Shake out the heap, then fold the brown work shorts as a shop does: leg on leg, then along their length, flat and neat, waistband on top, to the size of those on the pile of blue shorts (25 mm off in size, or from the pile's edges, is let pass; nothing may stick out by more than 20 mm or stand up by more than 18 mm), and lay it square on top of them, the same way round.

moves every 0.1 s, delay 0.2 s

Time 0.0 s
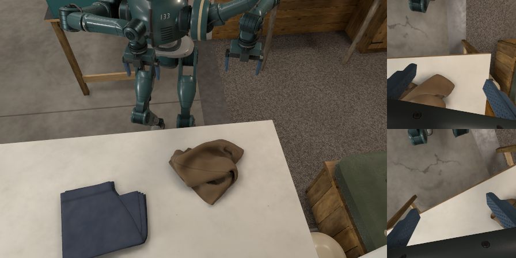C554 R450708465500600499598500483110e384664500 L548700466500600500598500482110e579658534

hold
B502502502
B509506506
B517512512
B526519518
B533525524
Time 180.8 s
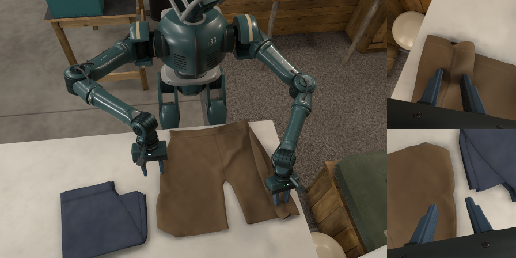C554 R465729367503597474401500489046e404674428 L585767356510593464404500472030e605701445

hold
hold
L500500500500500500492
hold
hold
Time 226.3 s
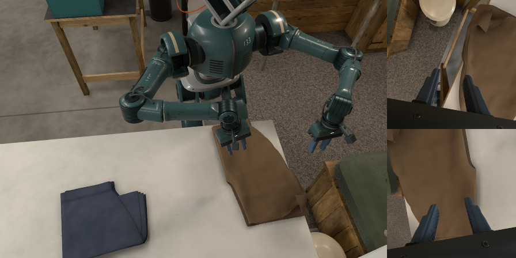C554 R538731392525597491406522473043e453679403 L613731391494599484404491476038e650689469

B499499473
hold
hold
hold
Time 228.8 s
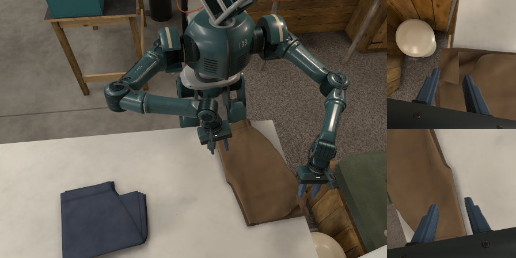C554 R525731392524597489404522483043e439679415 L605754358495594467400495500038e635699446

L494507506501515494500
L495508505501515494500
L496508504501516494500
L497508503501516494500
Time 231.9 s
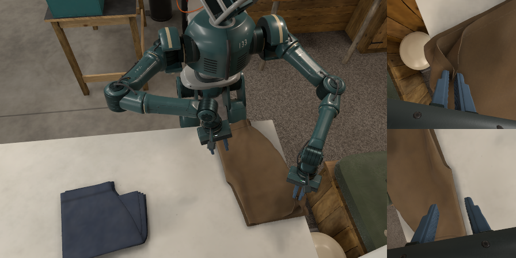C554 R525731392524597489404522483043e439679415 L602768361498596471412513546006e633704445

L501501499
hold
L501501500
L501501500
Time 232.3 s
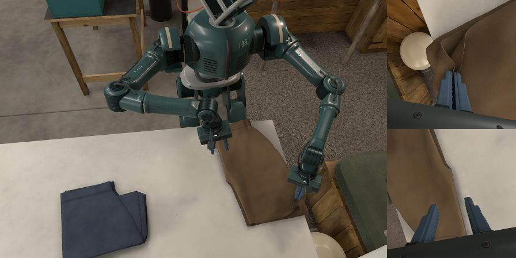C554 R525731392524597489404522483043e439679415 L602768361498596470412513546002e633704445

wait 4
L501497498
L502493496
L503492495
L503492495
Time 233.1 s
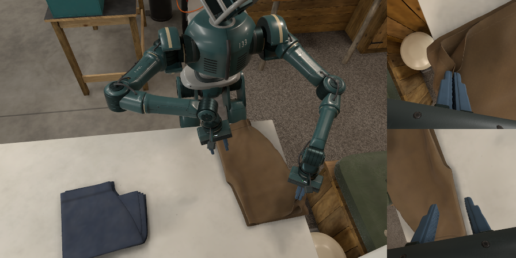C554 R525731392524597489404522483043e439679415 L603767361498596471412512546002e633704445

L503493494
L503494494
L503495494
L504496494
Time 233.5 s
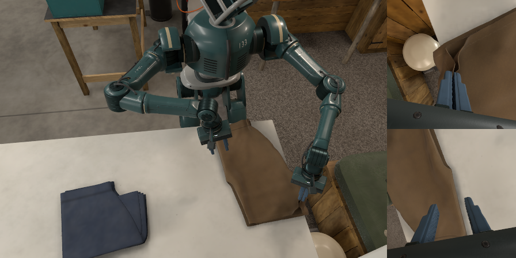C554 R525731392524597489404522483043e439679415 L604764358498596471412512546002e632702444

L503498496
hold
hold
L501500497500499503500
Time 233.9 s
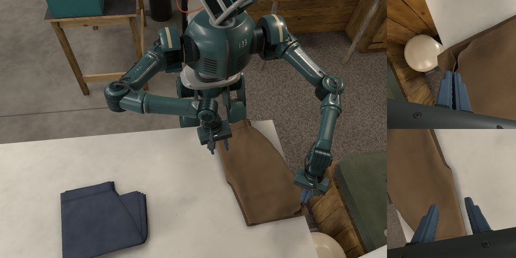C554 R525731392524597489404522483043e439679415 L606762356498596471412512546002e630702443

L503501494500499506500
L504502493500499507500
L503503493500499506500
L503502493501499506500
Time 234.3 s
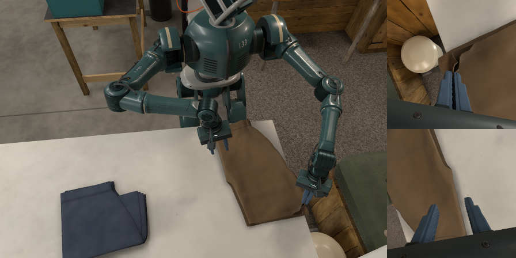C554 R525731392524597489404522483043e439679415 L607763354492595471411506545002e629703443

L504503493501499507500
L505504493501499509500
L505506493502499510500
L505507493503499510500
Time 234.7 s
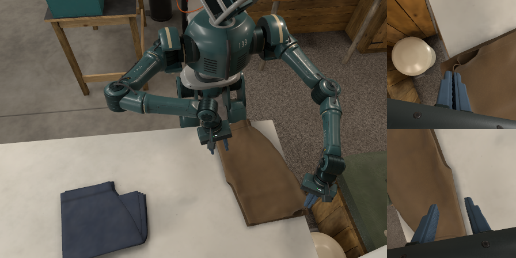C554 R525731392524597489404522483043e439679415 L608764352483595472410497544002e627704441

L504508494503499509500
L502505497502500506500
L501502499
hold
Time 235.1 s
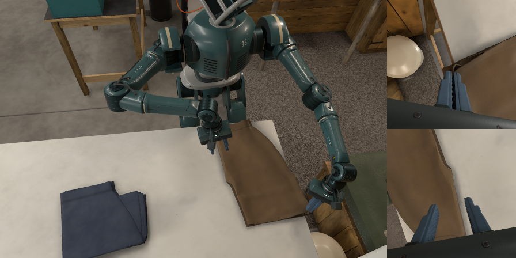C554 R525731392524597489404522483043e439679415 L610767349470592476411482542002e618705437

hold
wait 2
L501499500
hold
hold
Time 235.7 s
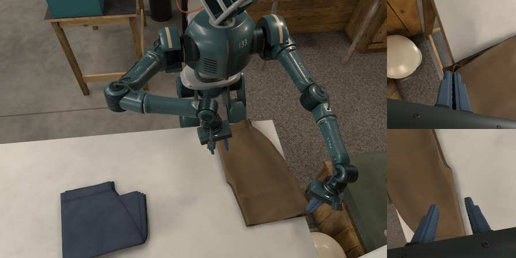C554 R525731392524597489404522483043e439679415 L610767349469592476411482543002e615705435

hold
L500500499500500500520
hold
L500500500
hold
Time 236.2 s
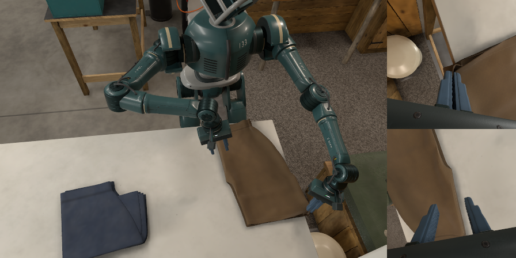C554 R525731392524597489404522483043e439679415 L611767349469592476411482543005e615705435

hold
hold
L501500500500500500504
L503499501
L505497502500500500507
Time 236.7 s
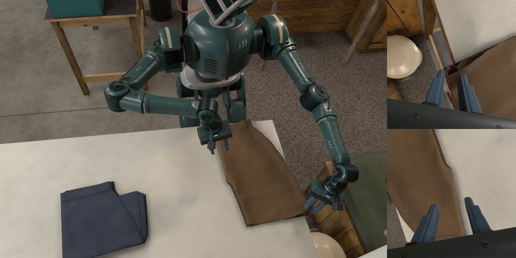C554 R525731392524597489404522483043e439679415 L611767349469592476411482543022e615705435

L507496503
L507493505500497503500
L506489508500493508500
L506487511499491512504
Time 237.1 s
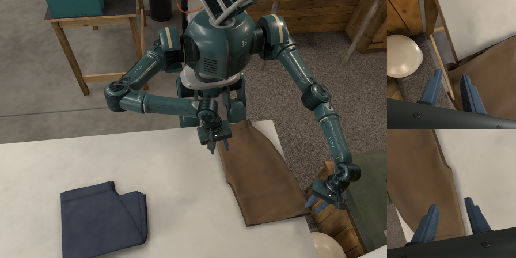C554 R525731392524597489404522483043e439679415 L613766350469592476411482543030e617705436

L505486513499491513500
L504489515501491513500
L502494516503492514500
L502498516504493514500
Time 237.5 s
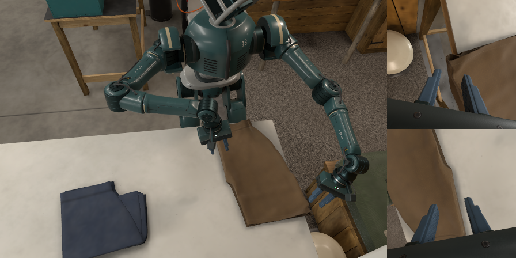C554 R525731392524597489404522483043e439679415 L615760354459586471411469532034e631707444

L502499516505493514500
L501500517505493515500
L501500518505493515500
L500500518504493514500
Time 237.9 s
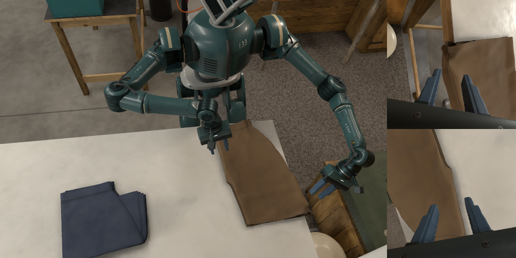C554 R525731392524597489404522483043e439679415 L617758361445578470416449519034e638710452

L499500518504493514500
L499500519505493514500
L499501519505493514500
L499501515503495511500
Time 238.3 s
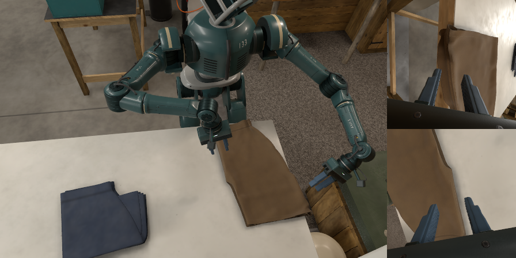C554 R525731392524597489404522483043e439679415 L617758369433567468428431506034e644714461

L499500507501498506500
hold
hold
hold
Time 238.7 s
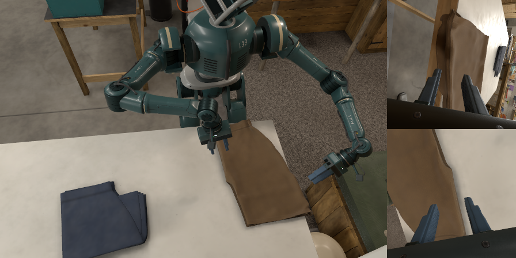C554 R525731392524597489404522483043e439679415 L616758375425557466440420498034e647718468

hold
hold
L500501500
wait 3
R502512502502504494500 L498505506501497505505
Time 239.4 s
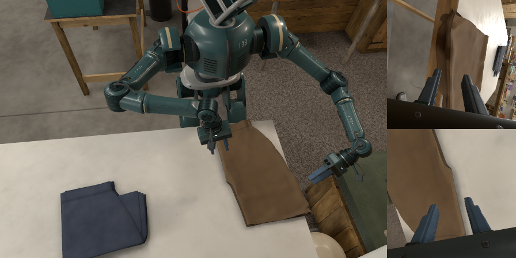C554 R525731392524597489404522483043e439679415 L616759375425557466440420498034e647718467

R504525503504508489500 L496510511501493511509
R504528503505510487500 L496511512501492513500
R504525503505510486500 L497510510500492513503
R504524502504509486500 L497510508500492513500
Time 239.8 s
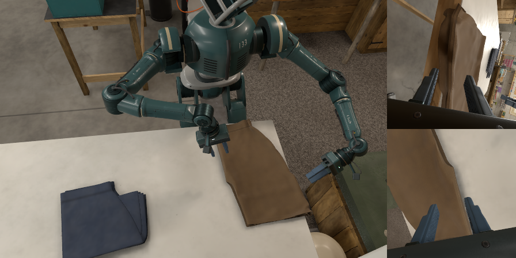C554 R526740393535593490406535494043e434686416 L615762379421548460451413492043e649722474

R505523501504509487500 L496509506501493513504
R505522501505510487500 L496509503501493513500
R505520500504510487500 L496509501500493513500
R505518499502507489500 L495508500498495511500
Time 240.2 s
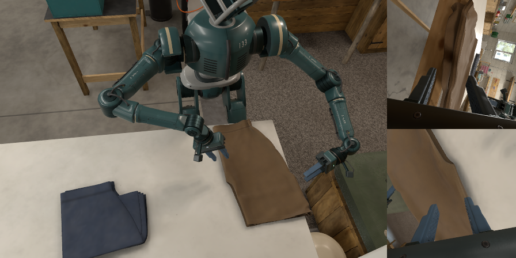C554 R528750393552585490416553510043e428695421 L614766381419532451471405487050e648728479

R504517499500505492500 L494508498496496508500
R504517499499504493500 L493508496495497507500
R505516498498504493500 L491507495495497507500
R505515497498504494500 L489506494495497507500
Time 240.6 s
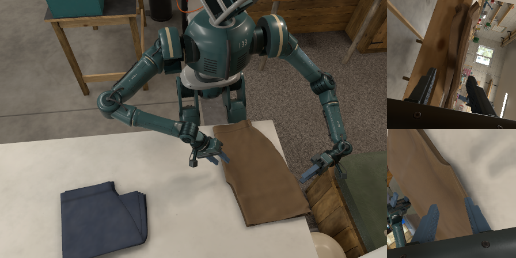C554 R530757393562577486424563517043e426700423 L612769381419520445484402489050e645733481

R504512498499503494500e500507502 L490506493496497506500
R502507499499502496500 L494504495498498504500
hold
hold
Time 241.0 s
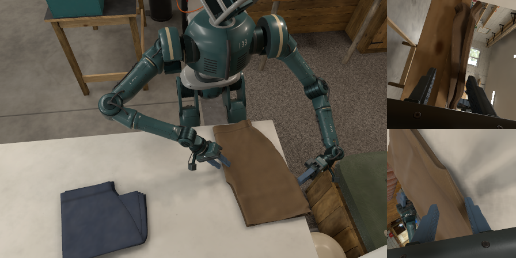C554 R532763392568571481432571519043e425705425 L608772378420508441494400495050e639740479

hold
R500503499 L498496501
R501505499 L496492502
R501505499 L495491502499500500500
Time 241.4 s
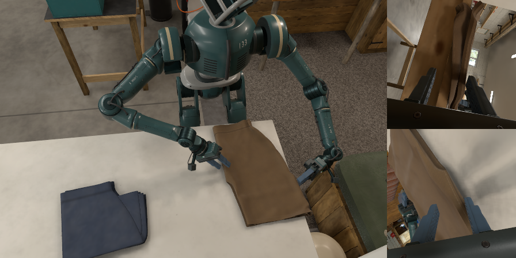C554 R532763392568571481432571519043e425706425 L608772378420507441494400495050e638740479

R501503499 L496492501
R502502499 L497493501
R504501498 L497494501
R506501498 L497494501
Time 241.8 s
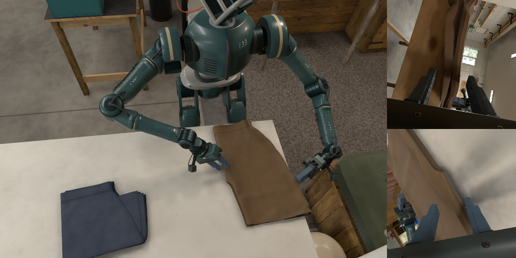C554 R532765392568571481432571519043e426706424 L606768379420507441494400496050e640739481

R506500499 L497494501
R505500499 L498493501500500499500
R504500499 L498491501501500498500
R504500499 L498489500
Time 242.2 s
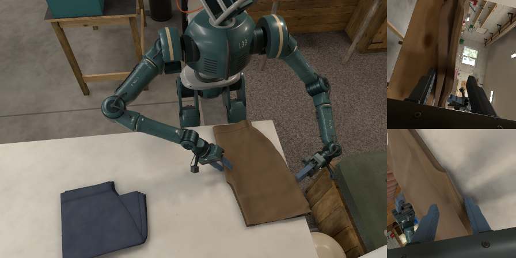C554 R535765391568571481432571519043e428707423 L605766379420508440493400496051e642738483

R504500499 L498489500501501499500
R503500499 L498492500502501498500
R503500499 L499495500502500498500e507491501
R504500499 L498497501501500498500
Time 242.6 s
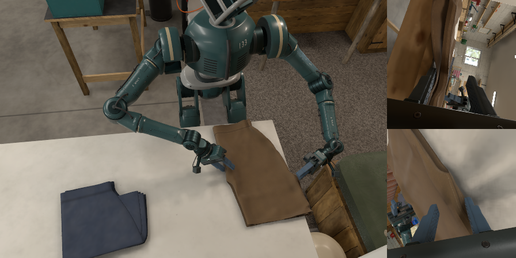C554 R536765391568571481432571519043e429708422 L604762379420511441491401494050e644736484

R505499498500500499500 L497499503501500498500
R505499498 L495500504502500498500
R504500499499500499500 L493501505502500497500
R504500499499500498500 L491501505502500497500
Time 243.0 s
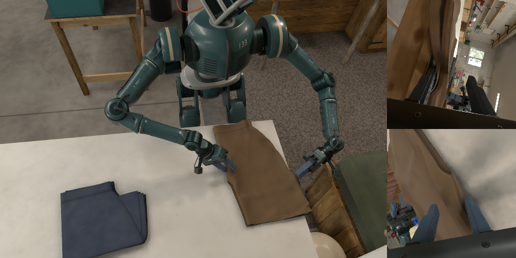C554 R539765390569570481433571519043e431708421 L602761380420515441487401491050e647733485

R504500499 L491501506502500498500
R503500499 L494500504
hold
hold
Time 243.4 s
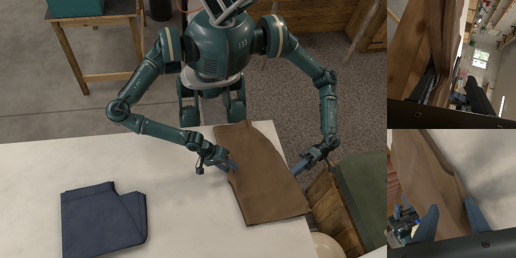C554 R540765390570569480434573518043e431709421 L599761382421519442484402489050e648731486

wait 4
R497500501500500501500 L497500503
R494500502501500503500 L493500507501500499500
R493500502501500503500 L493500509
R494500502501500503500 L493500509501500499500
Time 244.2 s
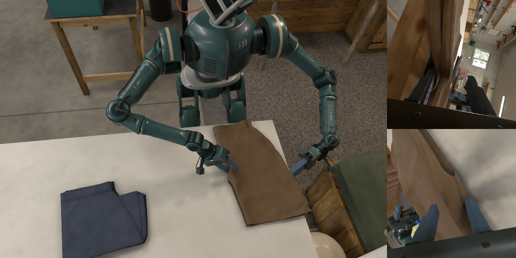C554 R540765390570569480433572518043e431709421 L598761383421519442484402489050e649731487

R495500501501500504500 L493501508501500499500
R495500501501500504500 L494501509501500499500
R496500501502500505500 L494500510501500499500
R496500500502500508500 L494500510
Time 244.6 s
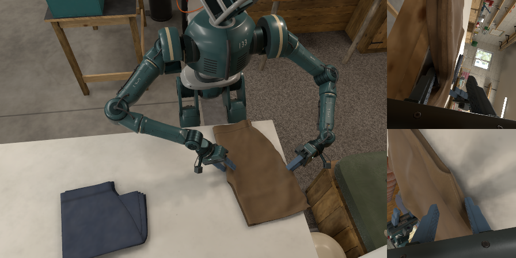C554 R537765390565574482429568520043e431707421 L595761387422522442482402487050e651729491

R497500500502500509500 L494500510
R497501501502500509500e509490492 L494500510501500499500
R497501501503500509500 L495500510
R497501500503500509500 L495500510
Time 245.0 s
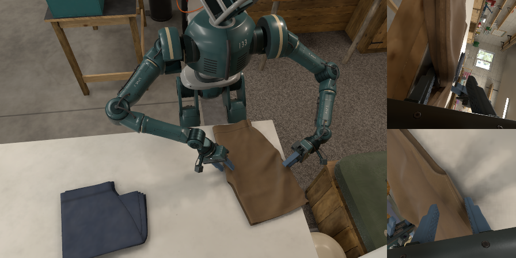C554 R535765391558580484423560522043e433705419 L592761391422523442482403486050e652729493

R498502500503499511500 L495500510
R498503501503500512500 L495500511
R499504500503500513500 L496500511
R500505500503500513500 L496500511
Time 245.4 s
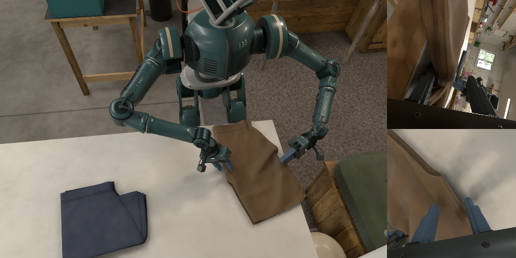C554 R534766391545588488415547524043e438702415 L590761396422524442481403486050e653727496

R500503500502500508500 L497499507
R500501500
hold
hold
